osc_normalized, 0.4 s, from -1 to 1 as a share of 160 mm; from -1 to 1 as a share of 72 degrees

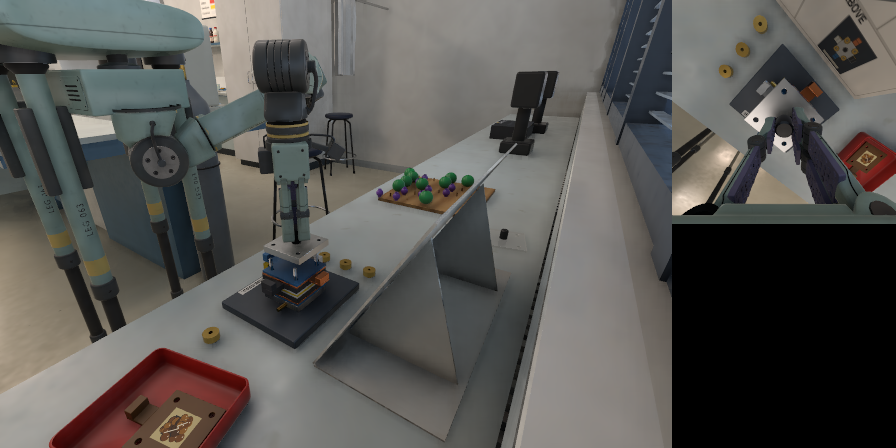R 607 7 147, 0 1 -100, 70 -71 -1, 20. Base. Camera 954 -372 386, -52 75 -42, 82 57 -1

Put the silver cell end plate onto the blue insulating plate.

[-0.004, -0.048, -0.034, 0.000, 0.000, 0.000, 0.99, 0.000, 0.000, 0.000]
